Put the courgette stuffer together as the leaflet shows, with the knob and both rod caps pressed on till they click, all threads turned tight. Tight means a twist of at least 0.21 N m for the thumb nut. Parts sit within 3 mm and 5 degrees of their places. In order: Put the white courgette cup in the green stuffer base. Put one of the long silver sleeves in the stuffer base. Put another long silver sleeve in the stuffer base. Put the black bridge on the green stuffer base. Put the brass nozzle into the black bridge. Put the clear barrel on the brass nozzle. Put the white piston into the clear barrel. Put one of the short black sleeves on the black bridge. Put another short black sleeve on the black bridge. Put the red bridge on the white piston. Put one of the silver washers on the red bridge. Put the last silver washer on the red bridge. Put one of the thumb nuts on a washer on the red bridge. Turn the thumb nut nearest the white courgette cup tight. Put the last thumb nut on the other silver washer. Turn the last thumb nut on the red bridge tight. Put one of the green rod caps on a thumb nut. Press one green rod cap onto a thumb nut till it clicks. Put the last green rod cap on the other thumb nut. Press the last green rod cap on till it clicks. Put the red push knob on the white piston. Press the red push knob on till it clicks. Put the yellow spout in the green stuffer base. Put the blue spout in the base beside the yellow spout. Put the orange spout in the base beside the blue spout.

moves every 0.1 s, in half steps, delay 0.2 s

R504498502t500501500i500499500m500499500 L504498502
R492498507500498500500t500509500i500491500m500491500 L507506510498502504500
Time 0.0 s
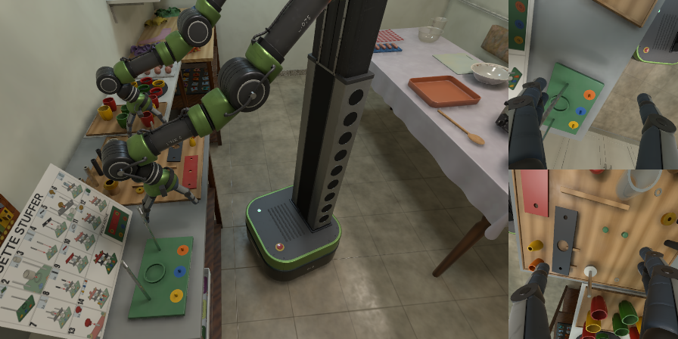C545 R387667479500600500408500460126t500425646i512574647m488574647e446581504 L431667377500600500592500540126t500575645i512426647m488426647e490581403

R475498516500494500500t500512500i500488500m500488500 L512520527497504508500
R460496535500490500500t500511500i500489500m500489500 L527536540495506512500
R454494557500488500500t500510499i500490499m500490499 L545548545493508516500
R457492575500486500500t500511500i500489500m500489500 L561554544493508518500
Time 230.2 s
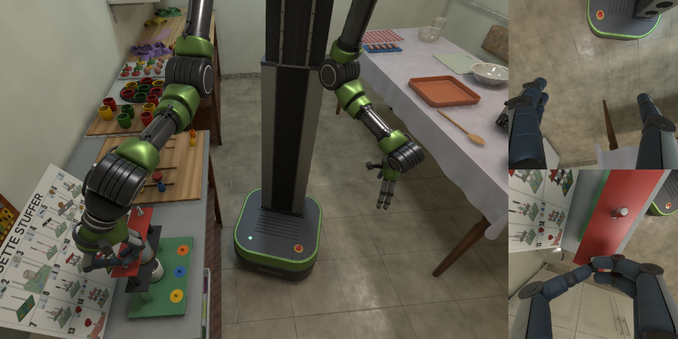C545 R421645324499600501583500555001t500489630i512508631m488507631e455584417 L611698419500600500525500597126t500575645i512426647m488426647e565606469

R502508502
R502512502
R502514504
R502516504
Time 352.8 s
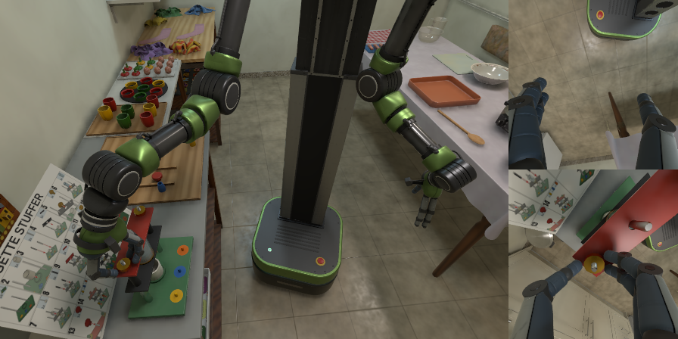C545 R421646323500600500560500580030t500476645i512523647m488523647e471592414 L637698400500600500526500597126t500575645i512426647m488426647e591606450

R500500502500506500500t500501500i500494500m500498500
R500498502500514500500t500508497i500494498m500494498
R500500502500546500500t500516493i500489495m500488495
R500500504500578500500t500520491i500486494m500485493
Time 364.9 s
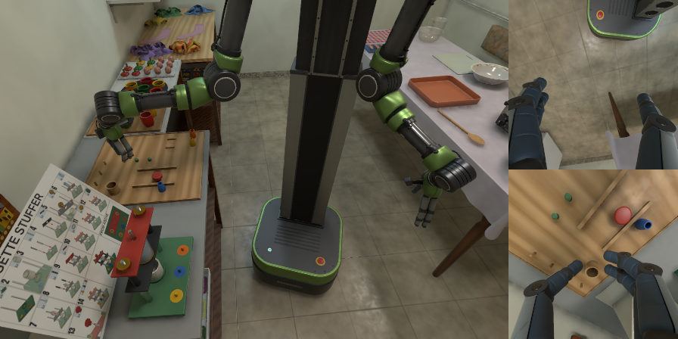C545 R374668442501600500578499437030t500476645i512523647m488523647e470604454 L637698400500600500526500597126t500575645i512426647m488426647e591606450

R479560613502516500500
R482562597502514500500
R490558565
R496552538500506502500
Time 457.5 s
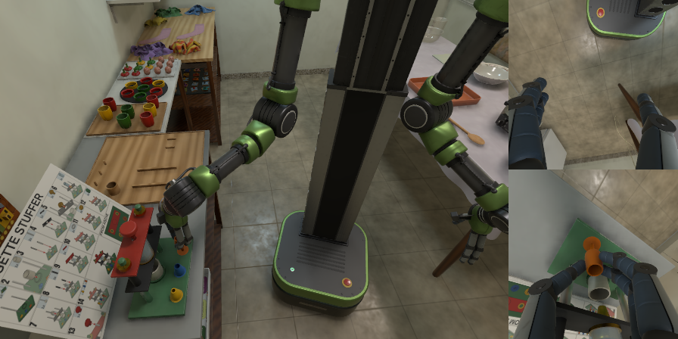C545 R437682360491599487569497428016t500483645i512517646m488515647e510615419 L664706372500600500526500597126t500575645i512426647m488426647e619615421

R500524502503500490500
R500526502
R502526502500500496500
R500520502
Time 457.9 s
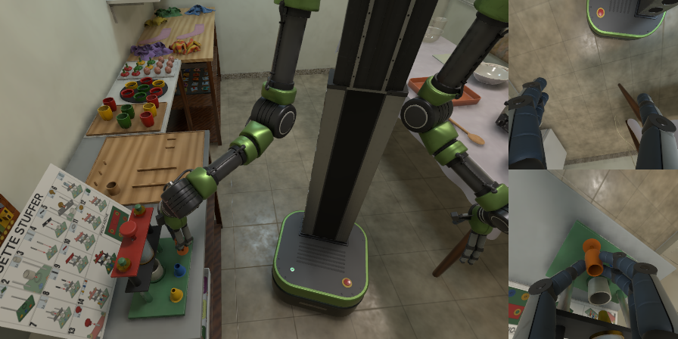C545 R437685360495599488569495428016t500483645i512517646m488515647e508614418 L664706371500600500526500597126t500575645i512426647m488426647e619615421

R500512502
R500506502
hold
hold
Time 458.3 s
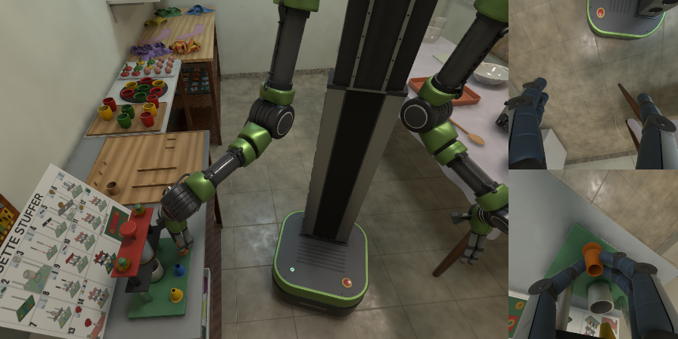C545 R437689361497599488569494427016t500483645i512517646m488515647e507614417 L664706371500600500526500597126t500575645i512426647m488426647e619615421

hold
R502506500
R502514500
R502518500
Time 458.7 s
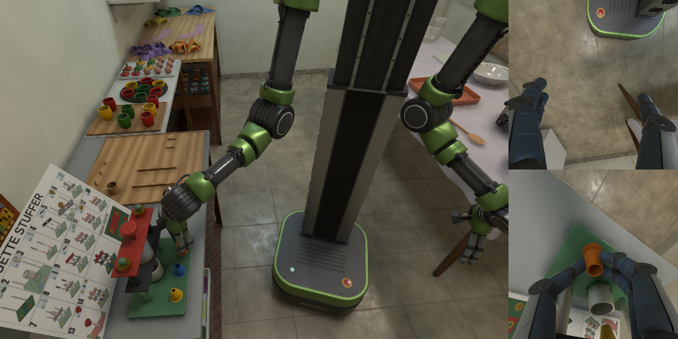C545 R437689361497599488569494427016t500483645i512517646m488515647e507614417 L664706371500600500526500597126t500575645i512426647m488426647e619615421

R500518502
hold
hold
hold
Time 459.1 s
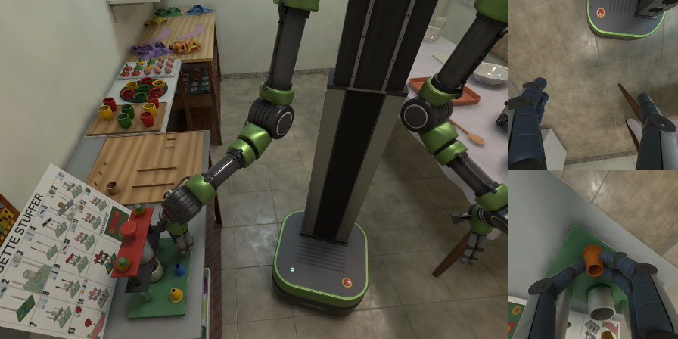C545 R437691361497599488569494428016t500483645i512517646m488515647e507614416 L664706371500600500526500597126t500575645i512426647m488426647e619615421

hold
Rt500503499i500498500m500496499
Rt500501500i500500501m500499500
Rt500499500i500502500m500502500
Rt500497500i500503500m500503500
Rt500496500i500504500m500504500
Ri500503500m500503500
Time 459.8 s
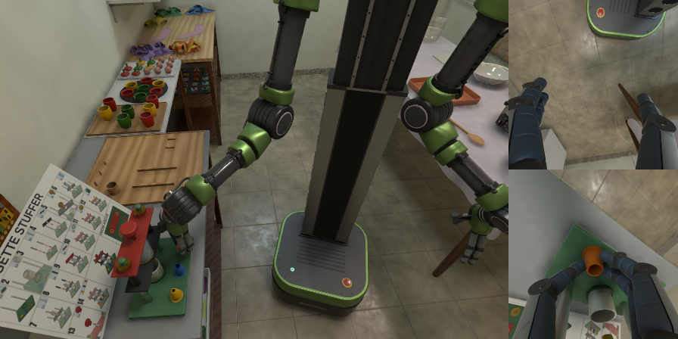C545 R437692361497599488569494428017t500482645i512517646m488515647e507614416 L664707371500600500526500597126t500575645i512426647m488426647e619615421

Rm500503500
R502498502m500504500
Rt500499500
hold
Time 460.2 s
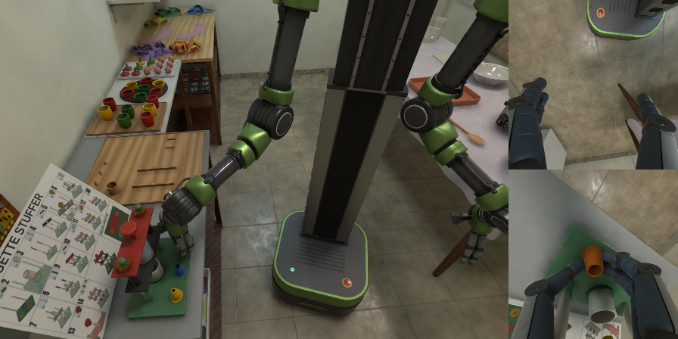C545 R436692360497599488569494427025t500478645i512521646m488519647e507614416 L664706371500600500526500597126t500575645i512426647m488426647e619615421

Ri500501501
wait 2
R502482500t500491501i500509500m500509500
R504464502t500489501i500511500m500511500
R514440503
R528426504t500495500
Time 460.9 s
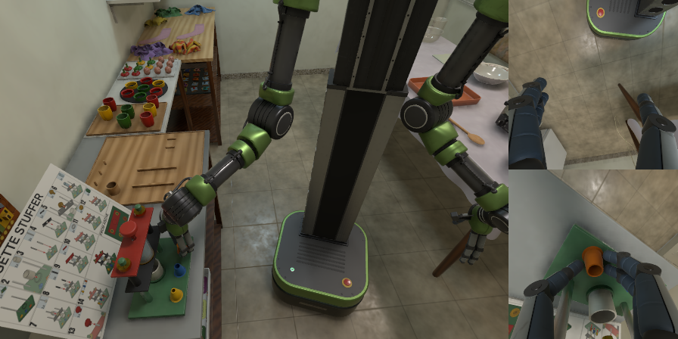C545 R437692361497599488569494427031t500476645i512524647m488524647e507614416 L664706371500600500526500597126t500575645i512426647m488426647e619615421

R554420505
R578424509
R596430510
R604436511
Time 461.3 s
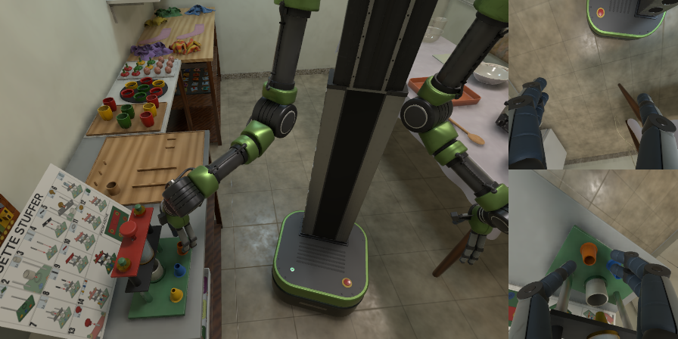C545 R440681361497599488569494427049t500466646i512533647m488533647e511615419 L664706371500600500526500597126t500575645i512426647m488426647e619615421

R600444510
R590452510
R572462509
R554472507
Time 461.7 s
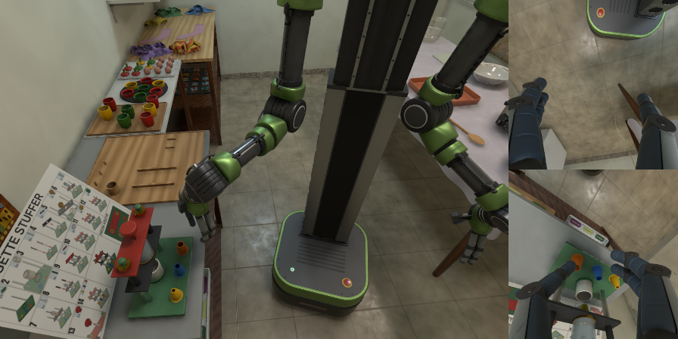C545 R456671362496599488569494427050t500466646i512533647m488533647e519617427 L664707372500600500526500597126t500575645i512426647m488426647e619615421

R532484504
R516492503
hold
hold
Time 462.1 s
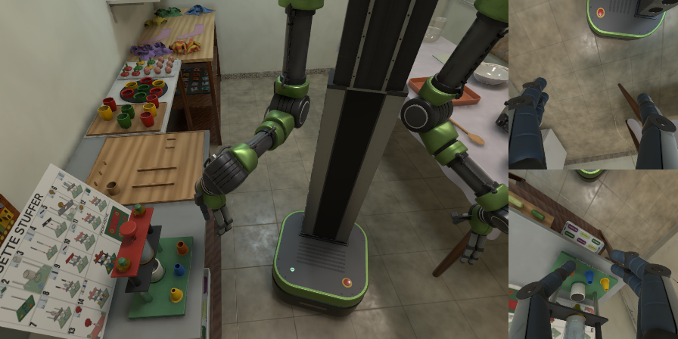C545 R466665363496599488569494427050t500466646i512533647m488533647e522617432 L664707371500600500526500597126t500575645i512426647m488426647e619615421

hold
hold
hold
hold
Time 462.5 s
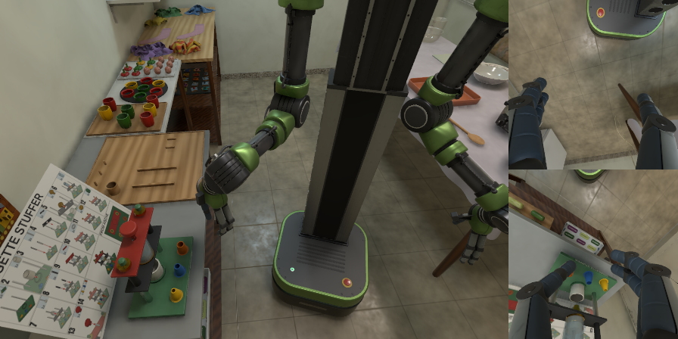C545 R467665363497599488569494427050t500466646i512533647m488533647e522617432 L664706371500600500526500597126t500575645i512426647m488426647e619615421

hold
hold
hold
hold
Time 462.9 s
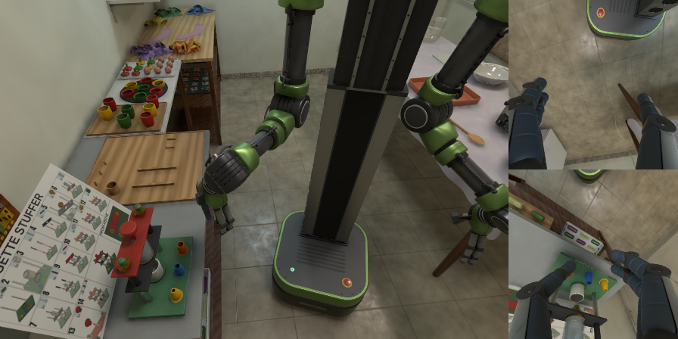C545 R467665363497599488569494427050t500466646i512533647m488533647e522617432 L664707371500600500526500597126t500575645i512426647m488426647e619615421

done
